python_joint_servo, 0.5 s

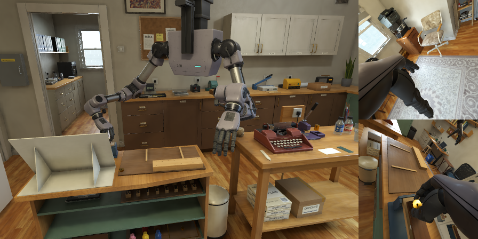R joints 2 38 88 74 -90 -88, 378 -409 966, -1 -1 -100, 4 100 -1, 20, tips 15 28 124, 22 63 125, 5 64 125, -11 40 64, -27 38 57. L joints 6 21 119 18 -86 10, 488 350 1125, 0 0 -100, -100 0 0, 96, tips 15 12 123, 26 -105 124, 5 -106 125, -16 -106 122, -40 -102 103. Torso joints 666. Base. Camera 1244 581 1478, -83 -47 -30, -49 87 -1
right.servo_j([0.042, 0.666, 1.536, 1.299, -1.576, -1.542])
right.gripper.move(0.020)
right.move_thumb(0.015, 0.028, 0.124)
right.move_index(0.022, 0.063, 0.125)
right.move_middle(0.005, 0.064, 0.125)
right.move_ring(-0.011, 0.040, 0.064)
right.move_little(-0.027, 0.038, 0.057)
left.servo_j([0.099, 0.375, 2.073, 0.321, -1.496, 0.179])
left.gripper.move(0.096)
left.move_thumb(0.015, 0.012, 0.123)
left.move_index(0.026, -0.105, 0.124)
left.move_middle(0.005, -0.106, 0.125)
left.move_ring(-0.016, -0.106, 0.122)
left.move_little(-0.040, -0.102, 0.103)
torso.move(0.666)
base.move(0.000, 0.000, 0.000)

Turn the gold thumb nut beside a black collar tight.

right.servo_j([-0.335, 0.727, 1.863, 0.927, -0.858, -0.415])
right.gripper.move(0.004)
right.move_thumb(0.018, 0.053, 0.115)
right.move_index(0.021, 0.049, 0.120)
right.move_middle(0.005, 0.052, 0.120)
right.move_ring(-0.011, 0.040, 0.059)
right.move_little(-0.027, 0.038, 0.053)
left.servo_j([0.101, 0.372, 2.073, 0.317, -1.497, 0.178])
